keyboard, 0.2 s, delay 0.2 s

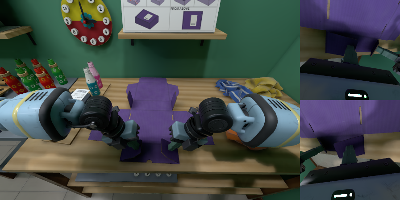R 82 425 197, -42 91 1, 91 42 -1, 0. L -54 423 200, 41 91 -1, 91 -41 0, 0. Base. Head 0 43. Camera 1250, 0 68 73, 100 0 0

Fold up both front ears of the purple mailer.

R> a3 f9 L> d2 f9
